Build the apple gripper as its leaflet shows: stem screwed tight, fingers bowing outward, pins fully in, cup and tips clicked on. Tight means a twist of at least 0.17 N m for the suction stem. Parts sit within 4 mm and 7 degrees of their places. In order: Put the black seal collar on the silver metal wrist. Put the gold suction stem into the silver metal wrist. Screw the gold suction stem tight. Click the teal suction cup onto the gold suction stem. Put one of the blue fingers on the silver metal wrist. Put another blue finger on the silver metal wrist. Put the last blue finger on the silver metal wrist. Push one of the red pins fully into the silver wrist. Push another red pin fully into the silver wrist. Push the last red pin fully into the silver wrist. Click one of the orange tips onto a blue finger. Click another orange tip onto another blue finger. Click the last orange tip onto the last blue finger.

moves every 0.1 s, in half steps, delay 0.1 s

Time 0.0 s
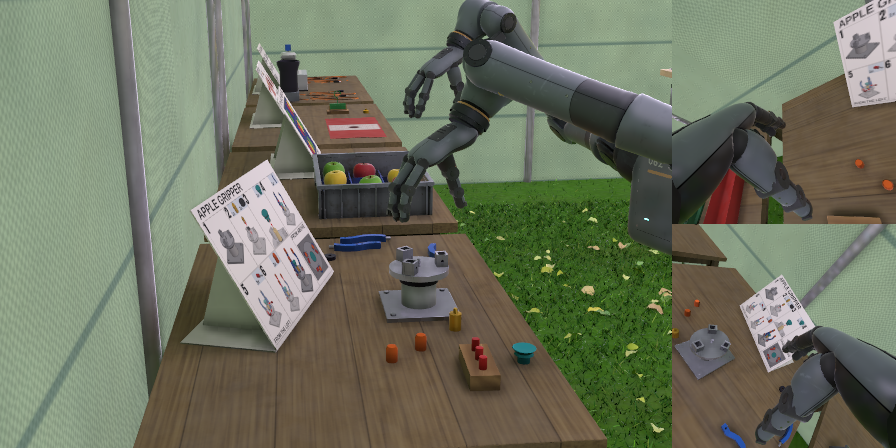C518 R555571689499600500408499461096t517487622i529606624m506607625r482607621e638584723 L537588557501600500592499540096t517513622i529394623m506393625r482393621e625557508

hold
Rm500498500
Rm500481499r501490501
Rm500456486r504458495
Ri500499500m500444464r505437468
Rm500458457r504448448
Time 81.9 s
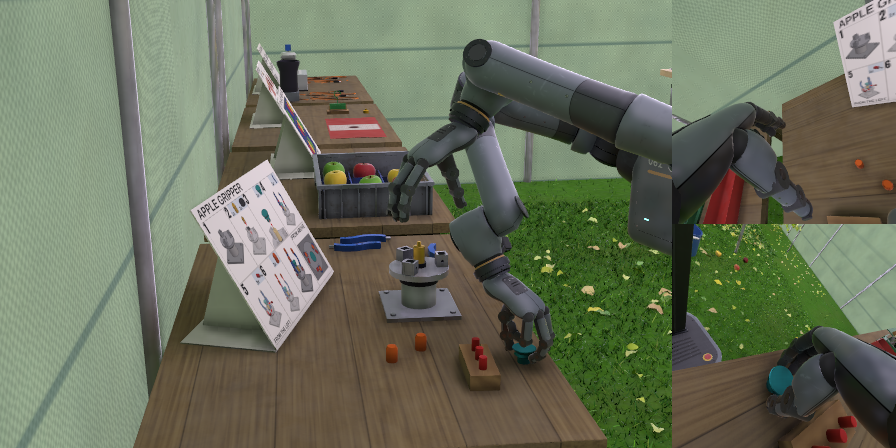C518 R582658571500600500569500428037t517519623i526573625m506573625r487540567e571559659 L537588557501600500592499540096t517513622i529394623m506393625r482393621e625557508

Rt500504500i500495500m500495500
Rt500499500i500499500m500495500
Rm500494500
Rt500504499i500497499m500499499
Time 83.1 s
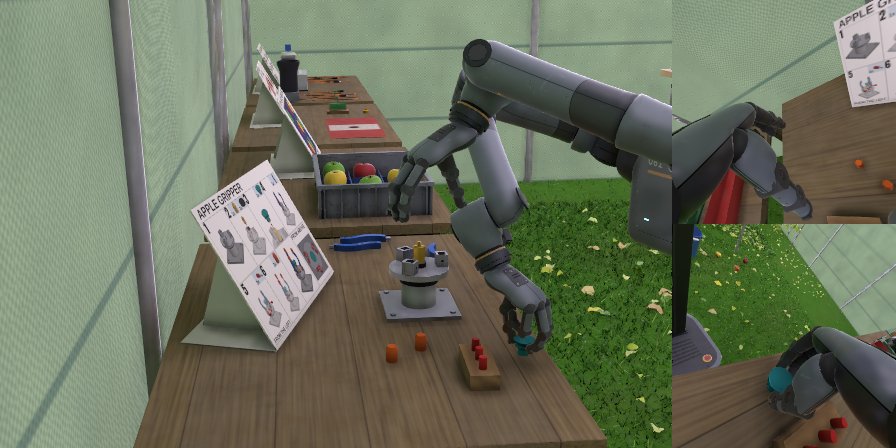C518 R582653571499600500569500428028t516523623i525568625m506567624r487540561e572557661 L537588557501600500592499540096t517513622i529394623m506393625r482393621e625557508

R500478500
R500486500t502513498r500501498
Re502492499
R502498499t502513497m500494498r500501499
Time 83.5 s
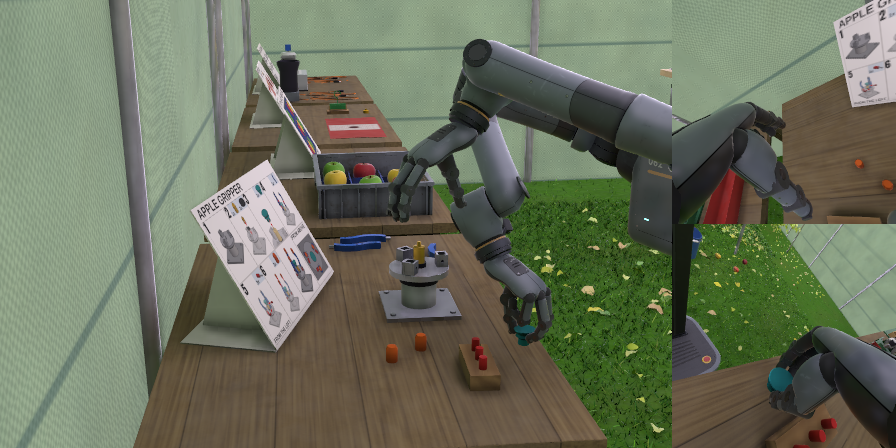C518 R582649571500600500569500428026t517524623i525567624m506566624r487541558e573555662 L537588557501600500592499540096t517513622i529394623m506393625r482393621e625557508

Rr500501499
Ri499492498r500501499
R500498500t501513497r500501499
R500490500r500501499
R499478502t501513497
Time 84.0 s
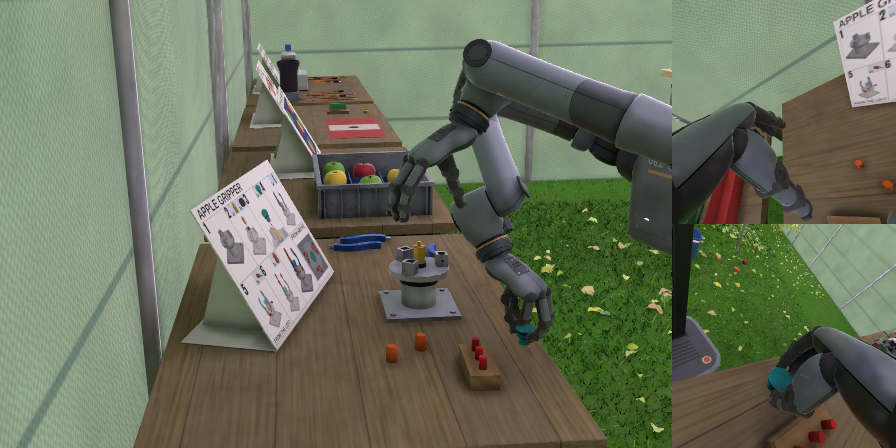C518 R583649571500600500569500428025t517525623i525567624m506565624r487542557e573555662 L537588557501600500592499540096t517513622i529394623m506393625r482393621e625557508

R496458509500504500500m500494498
R489442520502510499500e522472536
R471438545502518499500e534470557
R455444572502524499500e542482580
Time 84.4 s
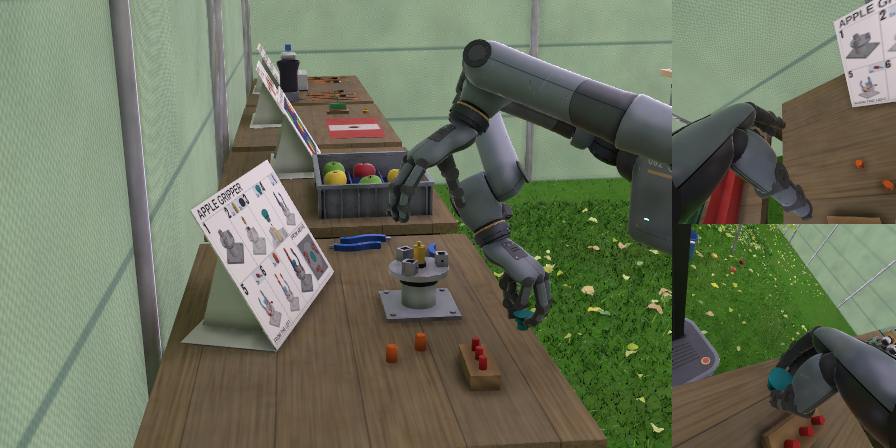C518 R580639574499600500566501424024t517525623i525567624m506565624r486543556e578550670 L537588557501600500592499540096t517513622i529394623m506393625r482393621e625557508

R443452590502526499500e549492591
R438458595504526499500e552498586
R437460597504528499500e554508579
R438460595504528499500e556510570
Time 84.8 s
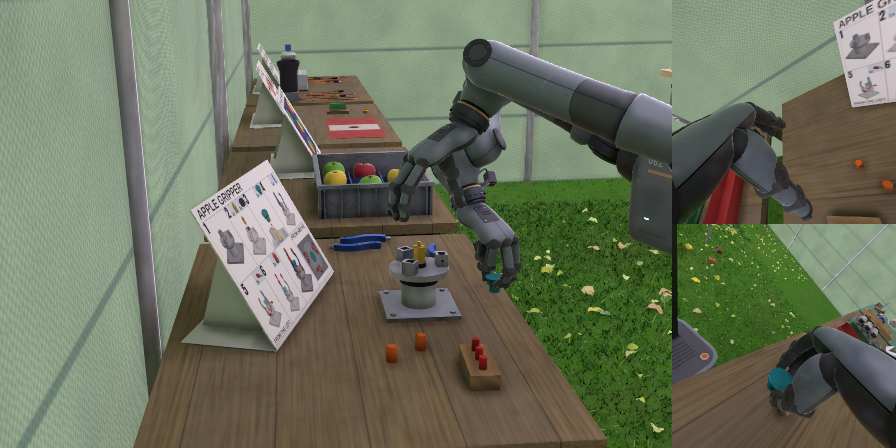C518 R568629593500600502549501413024t517525623i525567624m506565624r486543556e589549689 L537588557501600500592499540096t517513622i529394623m506393625r482393621e625557508

R440456595504526499500e553512560
R438450595504526499500
R440448593504526499500
R441448590505526497500
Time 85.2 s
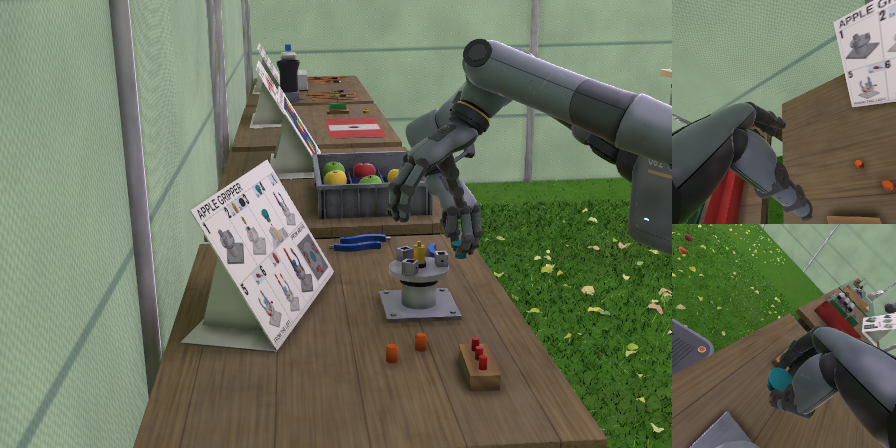C518 R555619612501600503531502405024t517525623i525567624m506565624r486543556e600553701 L537588557501600500592499540096t517513622i529394623m506393625r482393621e625557508

R443454588505526497500
R445464583504526499500
R459494563504520499500
R473522540502514499500
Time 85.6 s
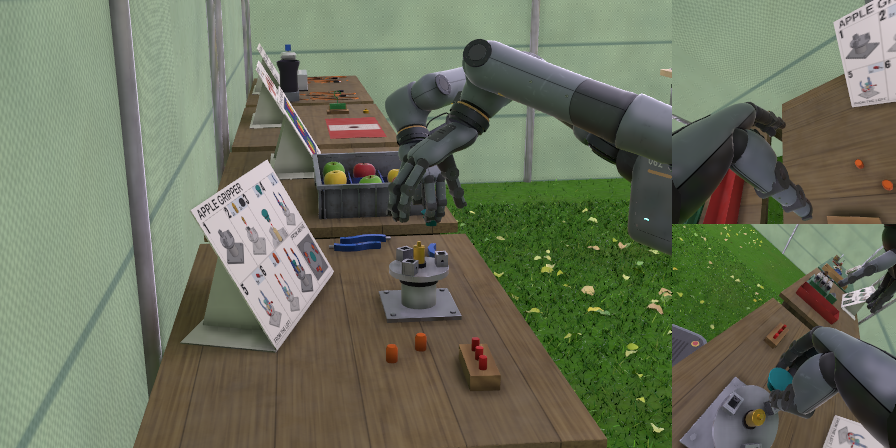C518 R544611628503600504515504401024t517525623i525567624m506565624r486543556e605555705 L537588557501600500592499540096t517513622i529394623m506393625r482393621e625557508

R486534518502508499500
R495530505502504499500
R500520500
R500512500
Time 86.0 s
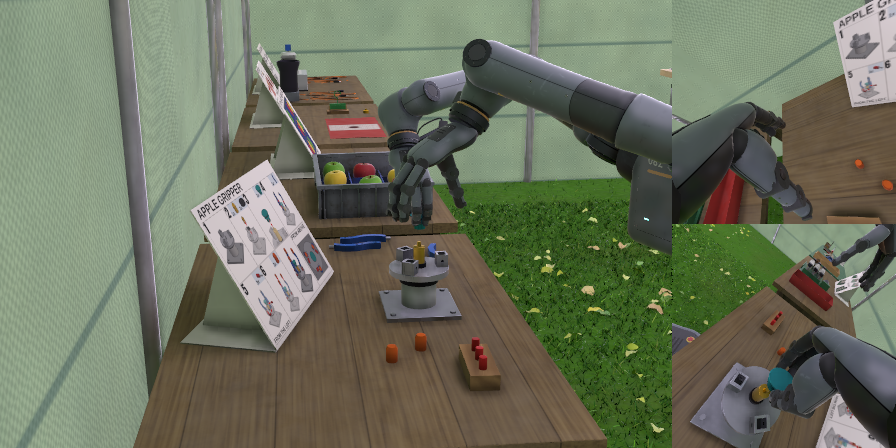C518 R541617634505600505508505400024t517525623i525567624m506565624r486543556e605556706 L537588557501600500592499540096t517513622i529394623m506393625r482393621e625557508

R500508500
R500506500
hold
hold
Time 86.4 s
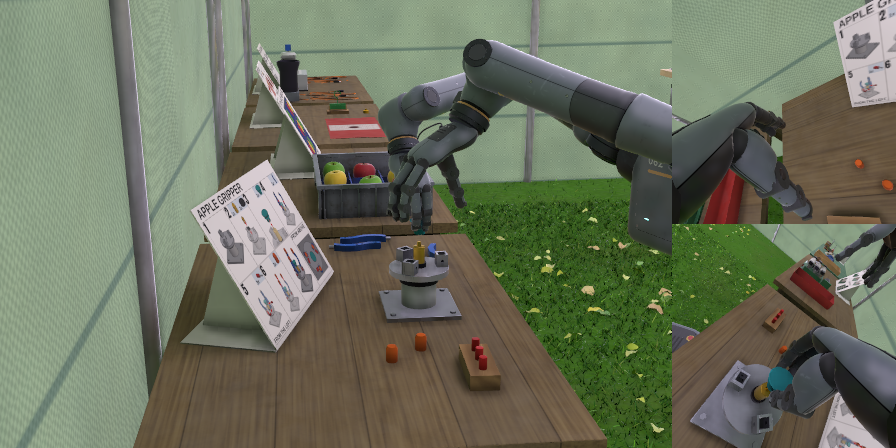C518 R541619634504600505508505400025t517525623i525567624m506565624r486543556e605556706 L537588557501600500592499540096t517513622i529394623m506393625r482393621e625557508

hold
R500504500498500501500
R500508500498500499500t502515497i499491498m500495499
R499512498497500497500
R499512498497500497500
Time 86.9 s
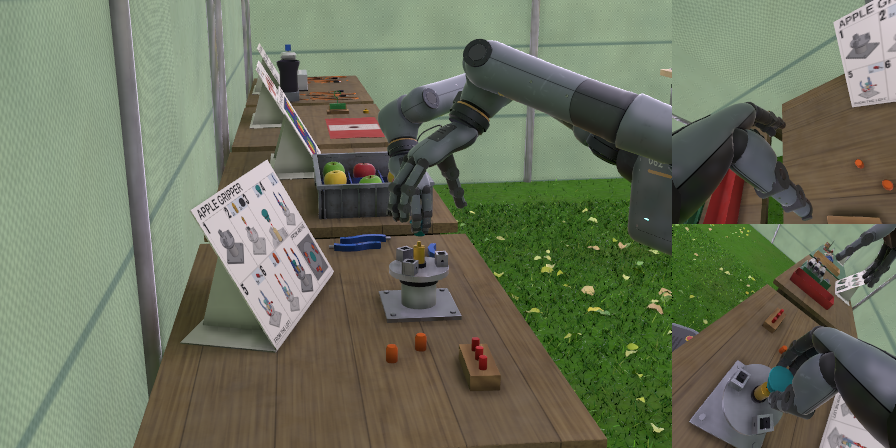C518 R541620634505600504508504400028t517523624i525569625m506566625r486543556e605556705 L537588557501600500592499540096t517513622i529394623m506393625r482393621e625557508

R499510498497500497500
R500508500
R500508500
R500508500
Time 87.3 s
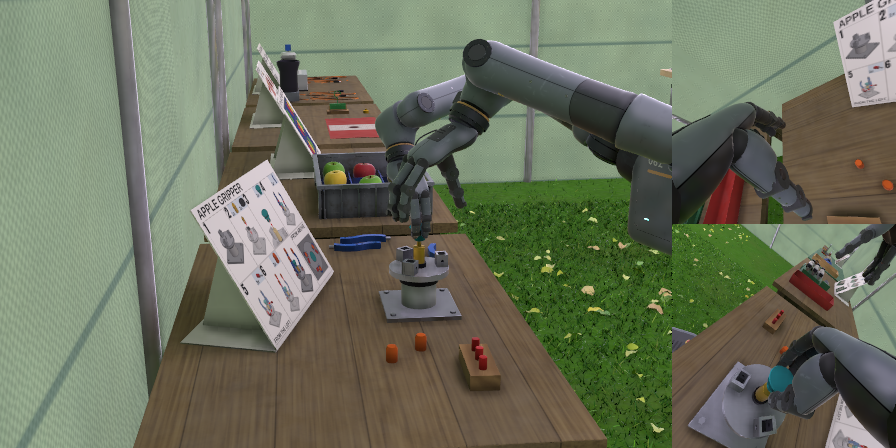C518 R541622634507600503508502400028t517523624i526569625m506567625r486543556e604556705 L537588557501600500592499540096t517513622i529394623m506393625r482393621e625557508

R500506500
R500506500
hold
hold
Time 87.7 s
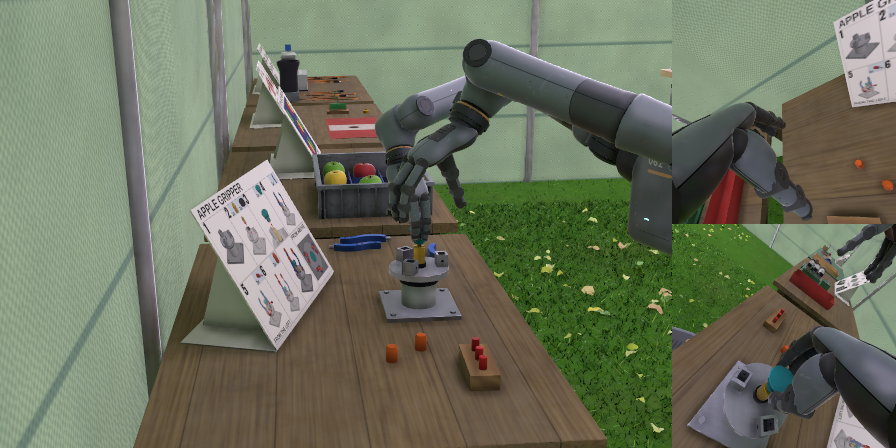C518 R540624634507600503508502400028t517523624i526569625m506567625r486543556e603556705 L537588557501600500592499540096t517513622i529394623m506393625r482393621e625557508

hold
R502502499
R502504499t502512497i499492498m500495498
Rt501504499i500497499m500498499
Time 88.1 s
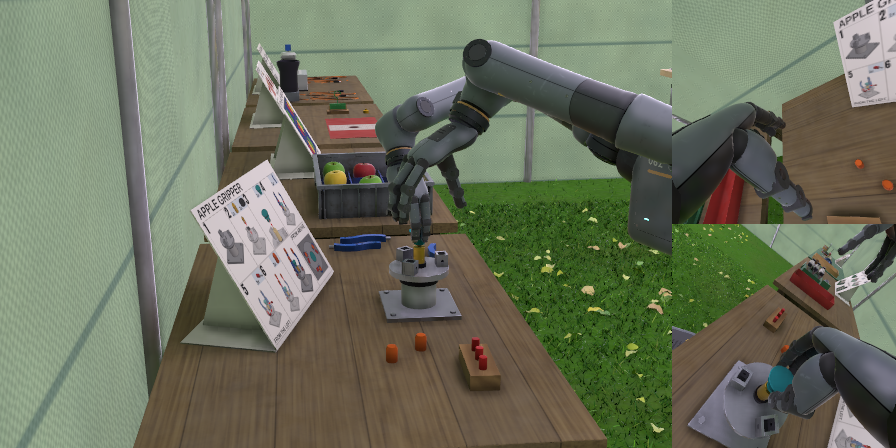C518 R541624634507600503508502400029t517523624i526569625m506566625r486543556e603556705 L537588557501600500592499540096t517513622i529394623m506393625r482393621e625557508

Rt500499500i500501500m500501500
Rt500499500i500501500m500502500
Rt500499500i500502500m500502500
Rt500498500i500502500m500503500
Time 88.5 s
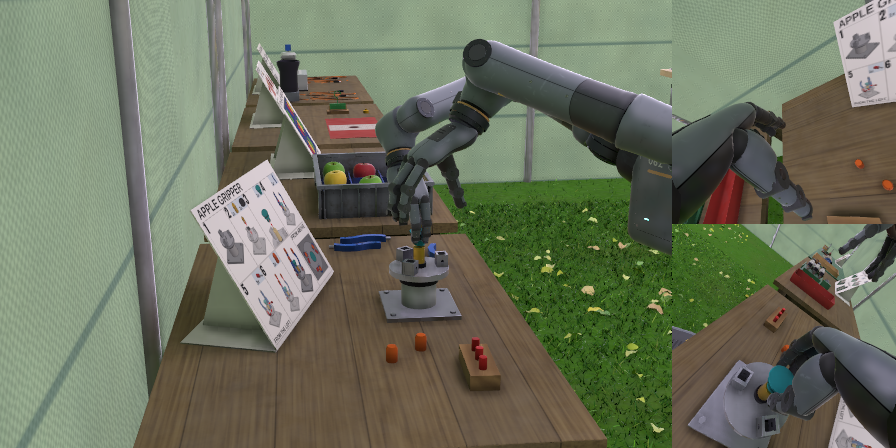C518 R541624634507600503508502400033t517520624i526571625m506568625r486543556e603556705 L537588557501600500592499540096t517513622i529394623m506393625r482393621e625557508

Rt500495500i501506500m500507500r500499502
Rt500491500i501509500m500511500r500499505
Rt500493500i501507500r500497506
Rt500497500r500498506
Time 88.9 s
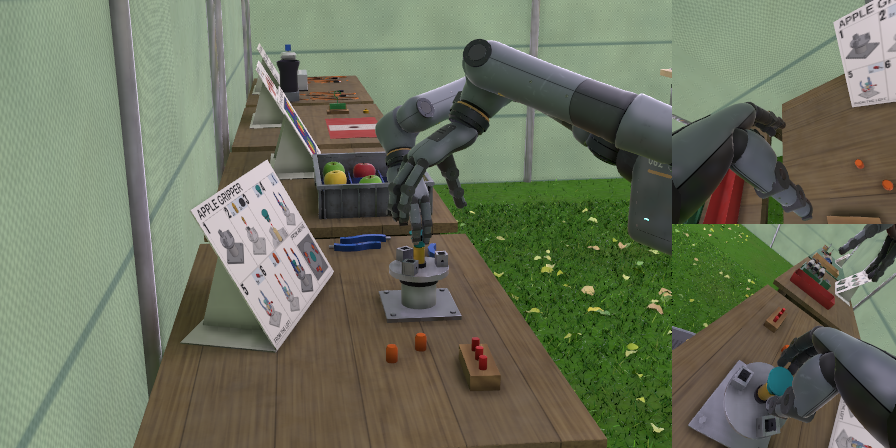C518 R541624634507600503508502400049t517513624i526579625m506578625r487541561e603556705 L537588557501600500592499540096t517513622i529394623m506393625r482393621e625557508

Rr500499505
Rr500500504
hold
R501496502
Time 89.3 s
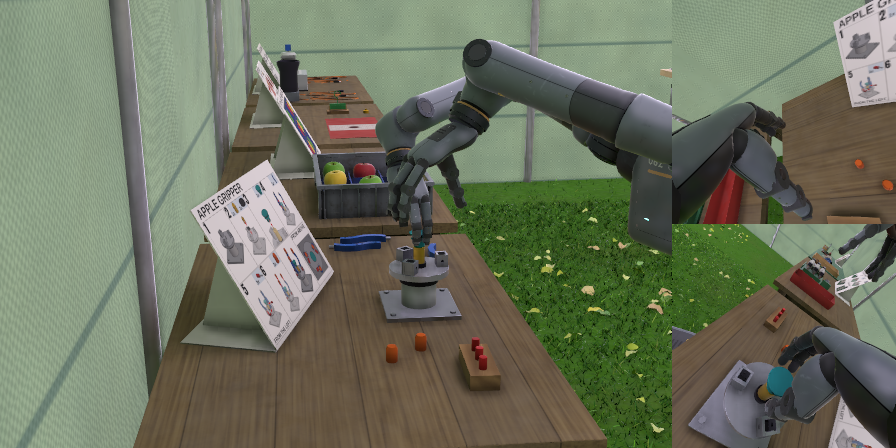C518 R541624634507600503508502400051t517513624i527580625m506580625r487540566e603556705 L537588557501600500592499540096t517513622i529394623m506393625r482393621e625557508

R501490502
R502484499
R502480499
R502482499
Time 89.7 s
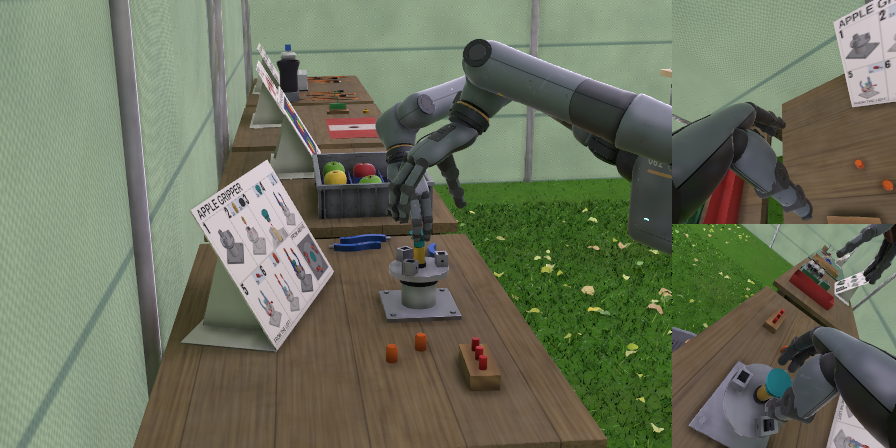C518 R541622634507600503508502400051t517513624i527580625m506580625r487540566e604556705 L537588557501600500592499540096t517513622i529394623m506393625r482393621e625557508

R502486499t500503500i500497500m500497500
Rt500509500i499491500m500491500
Rt500512500i499488500m500488500
Rt500511500i499487500m500488500
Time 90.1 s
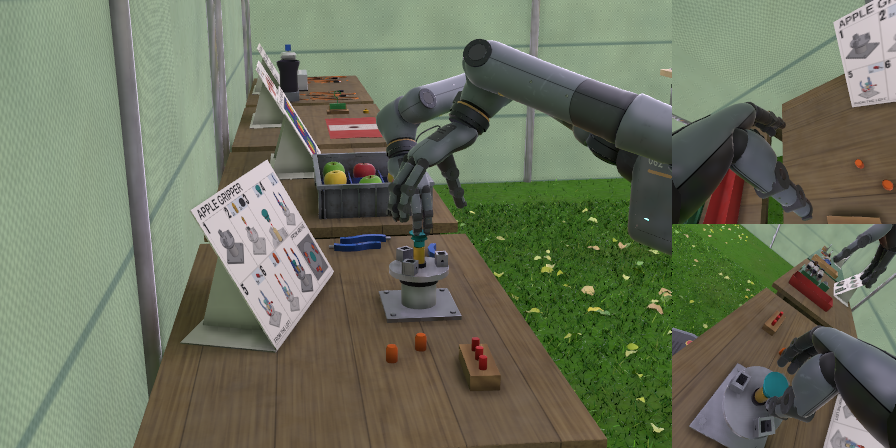C518 R541620634507600503508502400036t517520624i526572625m506572625r487540566e605556705 L537588557501600500592499540096t517513622i529394623m506393625r482393621e625557508

Rt500510500i499493500
Rt500505500i499494500m500495500
Rt500503500m500496500
Rm500499500
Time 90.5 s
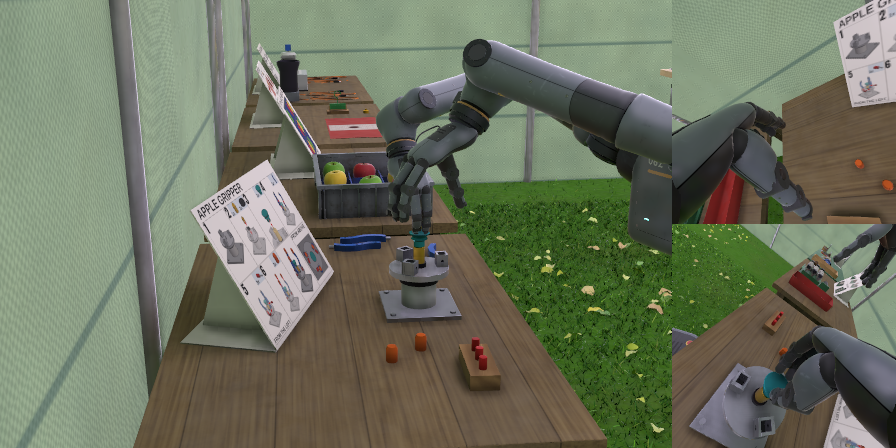C518 R541620634507600503508502400019t517528624i525564625m506564625r487540566e605556705 L537588557501600500592499540096t517513622i529394623m506393625r482393621e625557508

Rt501505499i500496499m500497499
Rt500502500i500499500m500499500
Rt500502500
R500502500i500501500
R500506500
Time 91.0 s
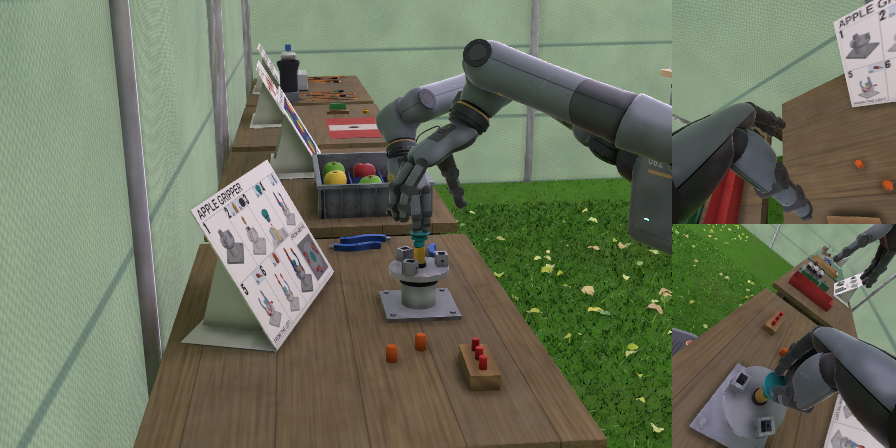C518 R541620634507600503508502400014t517531624i525562625m506562625r487540566e605556705 L537588557501600500592499540096t517513622i529394623m506393625r482393621e625557508

R500510500
R500512500
R501516502
R501520502
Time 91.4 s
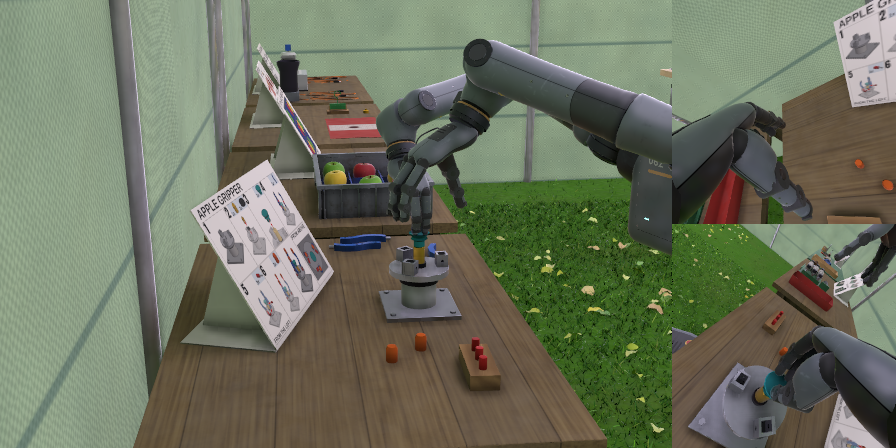C518 R541621633506600502508502400014t517531624i525562625m506561624r487540566e604556705 L537588557501600500592499540096t517513622i529394623m506393625r482393621e625557508

R499524502i500501500
R499528502m500502501
hold
Rm500503502
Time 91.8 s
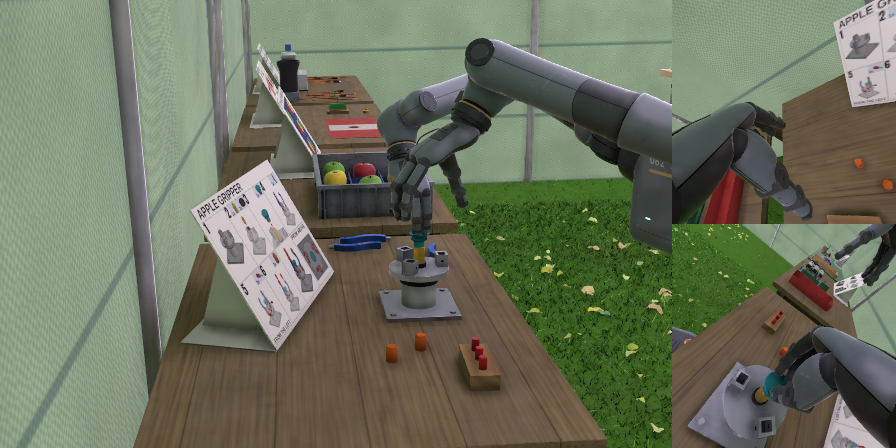C518 R541621633506600503508502400014t517531624i525561624m506561624r487540566e604556705 L538588557500600500592500540096t517513622i529394623m506393625r482393621e625557508

hold
Rt500502500i500502501
hold
R499522504m500504503
R499518504
R501510502
R501502502i500502500m500504502
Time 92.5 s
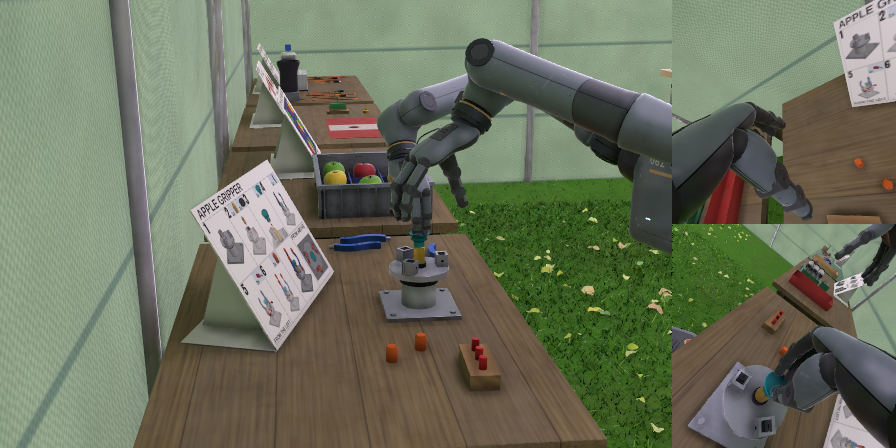C518 R541621633506600503508502400014t517531624i525562625m506561624r487540566e604556705 L538588557501600500592500540096t517513622i529394623m506393625r482393621e625557508

R501496502i500502500m500505502
R501494502t500498500i500502500m500507502
Rt500492500i501507500m500512501
Rt500486500i501511500m500513499
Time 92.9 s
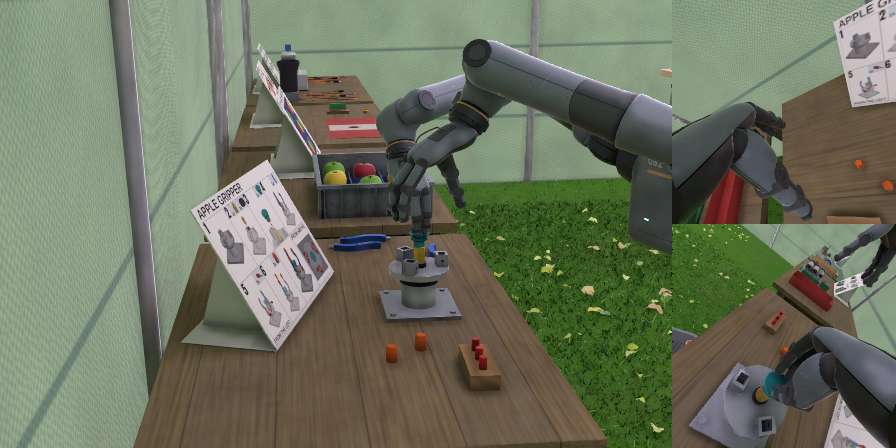C518 R541620634507600503508502400017t517531624i525564625m506566626r487540566e605556705 L537588557501600500592499540096t517513622i529394623m506393625r482393621e625557508

Rt500483500i501515500m500512499
Rt500488500m500507499
hold
hold
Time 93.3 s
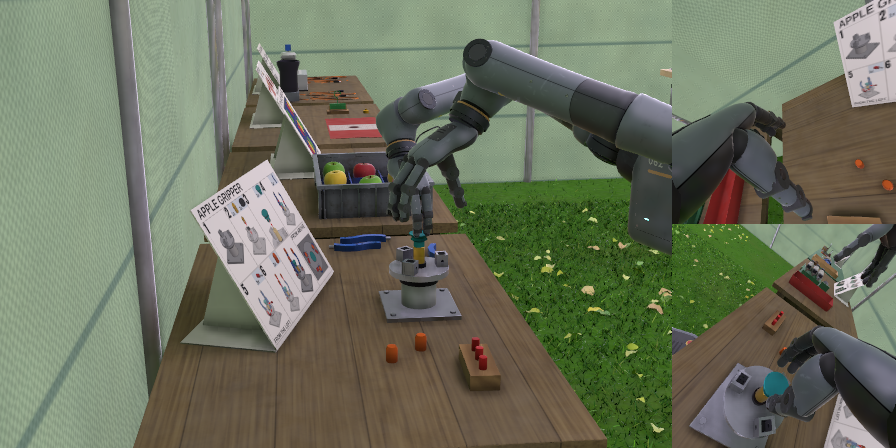C518 R541620634507600503508502400048t517515624i526579625m506580625r487540566e604556705 L537588557501600500592499540096t517513622i529394623m506393625r482393621e625557508

hold
hold
R500504500
R500508500
R500516500
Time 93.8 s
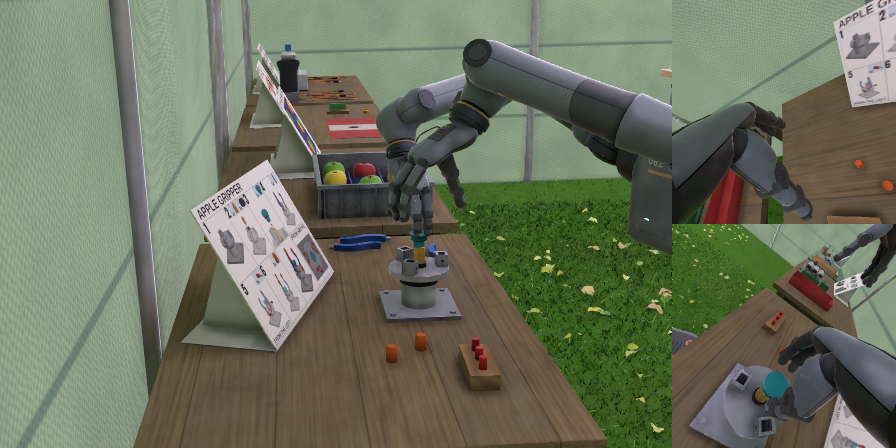C518 R541621634507600503508502400050t517514624i527580625m506580625r487540566e604556705 L537588557501600500592499540096t517513622i529394623m506393625r482393621e625557508

R500522500
R500520500
R500514500
hold
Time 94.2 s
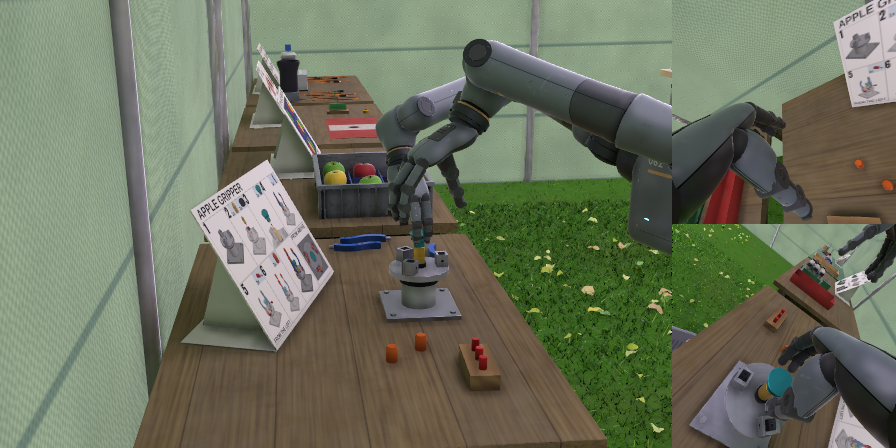C518 R541624634507600503508502400050t517514624i527580625m506580625r487540566e604557705 L537588557501600500592499540096t517513622i529394623m506393625r482393621e625557508

R502502499t500505500i500497500m500497500
Rt500507500i500495500m500495500
Rm500495500
Rt500505500i499495500m500495500
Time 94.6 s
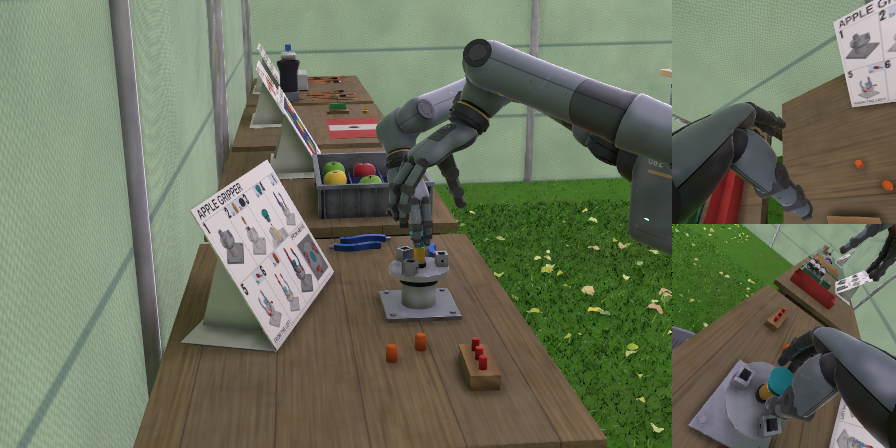C518 R541625634507600503508502400041t517519624i526577625m506576625r487540566e604557705 L537588557501600500592499540096t517513622i529394623m506393625r482393621e625557508

Rt500501500i499494500m500495500
Rt500499500i499494500m500495500
Ri499494500m500495500
Ri499494500m500495500
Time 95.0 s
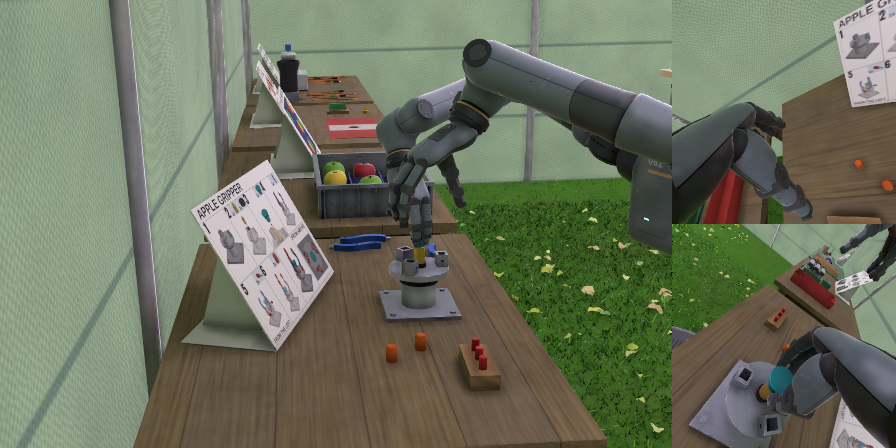C518 R541625634507600503508502400034t517520624i526571625m506570625r487540566e604557705 L537588557501600500592499540096t517513622i529394623m506393625r482393621e625557508

Ri500499500m500495500
Rt500504499i500497499m500498499
Rt501511498i500494498m500497498r500500498
Rt501516497i499492498m500495497r500500497
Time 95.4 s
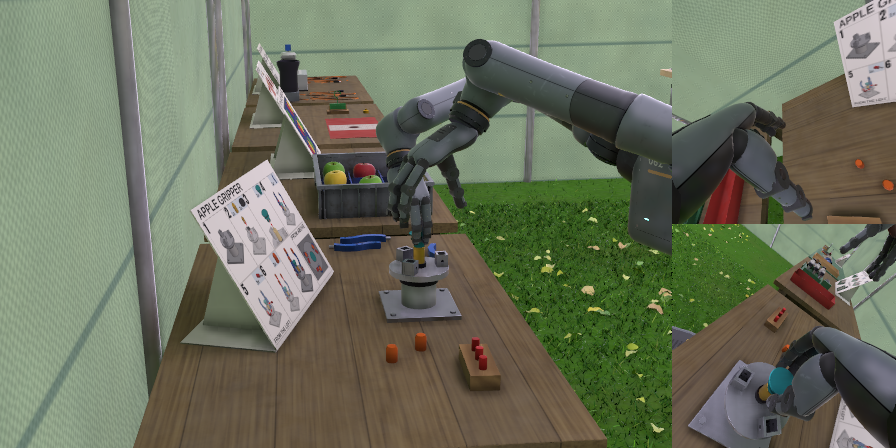C518 R541625634507600503508502400032t517520623i525568625m506568625r487540566e604557705 L537588557501600500592499540096t517513622i529394623m506393625r482393621e625557508

Rt501511498i499493498m500495498
R500496500r500500497
R500494500r500500497
hold
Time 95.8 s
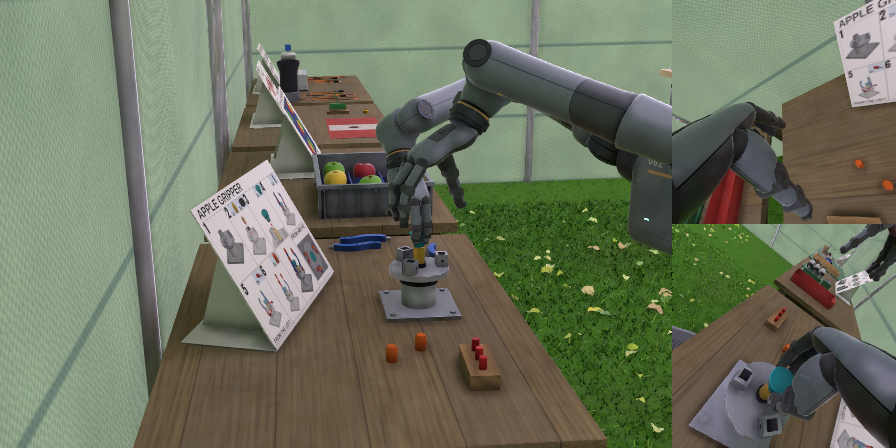C518 R541625634507600503508502400030t517521623i525568625m506568624r487540562e604557705 L537588557501600500592499540096t517513622i529394623m506393625r482393621e625557508

R500492500t501512498i499492498r500500497
Rt501513498m500494498
Rt501515497i499491498m500493498r500501497
hold
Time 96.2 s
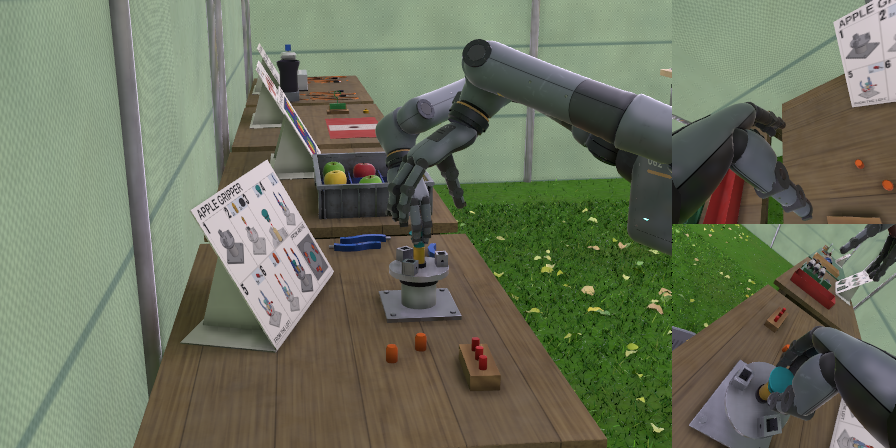C518 R541625634507600503508502400030t517522623i525569625m506568624r487540559e604557705 L537588557501600500592499540096t517513622i529394623m506393625r482393621e625557508

Ri499490498
Rr500501499
R500498500
R502500499t501511498i499493498m500494498
R502500499t500504499i500498499m500498499
Rt500499500i500501500m500501500r500499501
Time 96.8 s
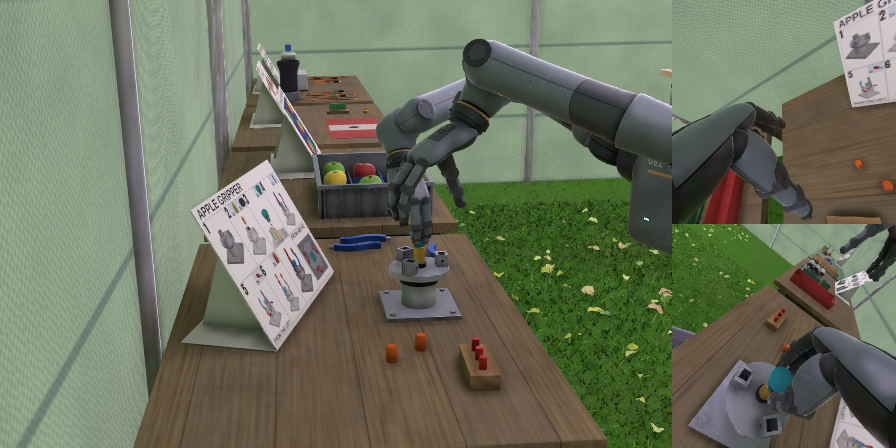C518 R541625634507600502508502400030t517522623i525568625m506568625r487542557e604557705 L537588557501600500592499540096t517513622i529394623m506393625r482393621e625557508

Rt500499500i500502500m500502500
Rt500498500i500502500m500502500
Rt500498500i500503500m500503500
Rt500495500i501507500m500507500r500500501
Rt500492500i501510500m500510500r500499505
Rt500495500i501507500r500499506
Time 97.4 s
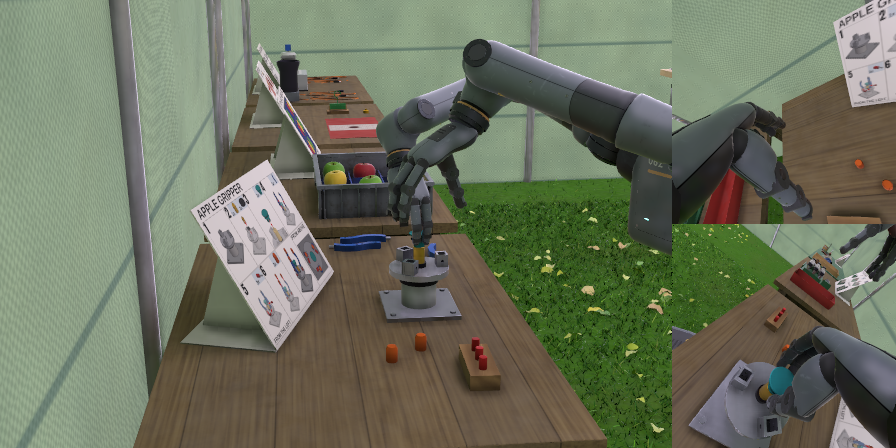C518 R541625634507600503508502400042t517517624i526575625m506574625r487541558e604557705 L537588557501600500592499540096t517513622i529394623m506393625r482393621e625557508

Rt500498500r500499506
Rm500501500r500500504
hold
Rr500501502
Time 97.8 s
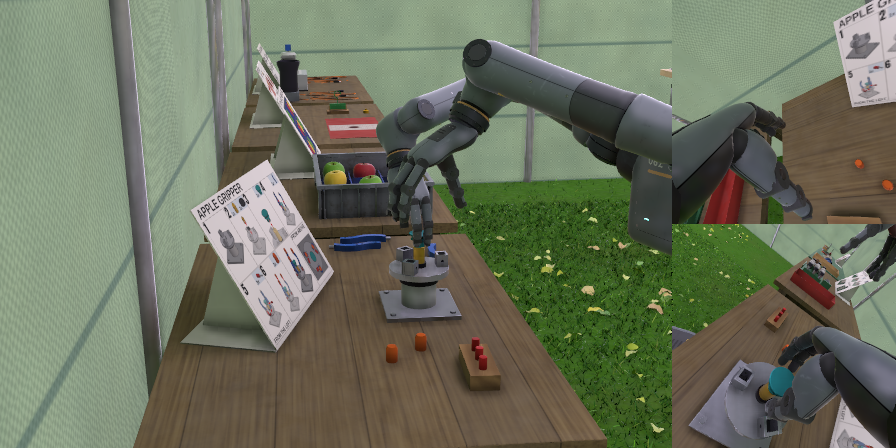C518 R541625634507600503508502400051t516513624i527580625m506580625r487540566e604557705 L537588557501600500592499540096t517513622i529394623m506393625r482393621e625557508

R500494500
R498484501
R498472501
R498464499
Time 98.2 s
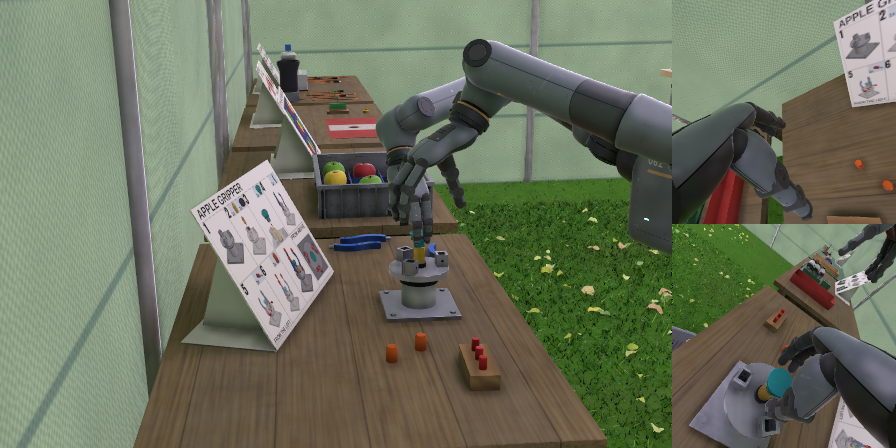C518 R541622634507600503508502400051t516513624i527580625m506580625r487541567e604556705 L537588557501600500592499540096t517513622i529394623m506393625r482393621e625557508

R499468498
R500478500
R500490500
hold
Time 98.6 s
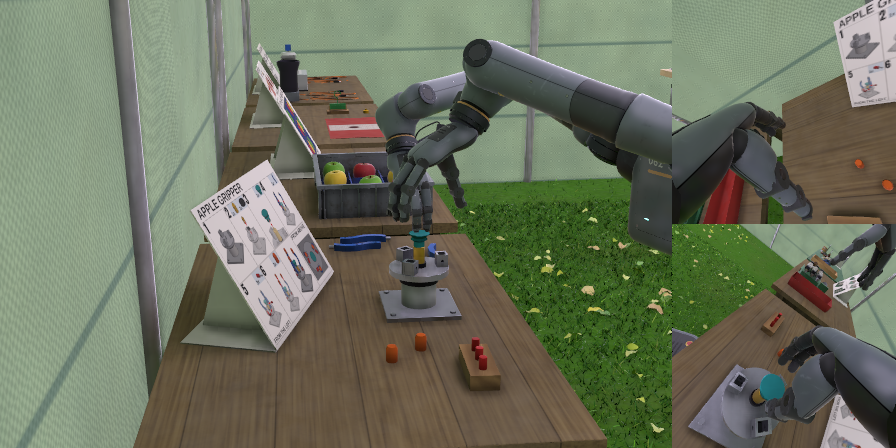C518 R541617634507600503508502400051t516513624i527580625m506580625r487541567e605556705 L537588557501600500592499540096t517513622i529394623m506393625r482393621e625557508

hold
B500500502
R500500500 B501500507
B503500515
B505500525
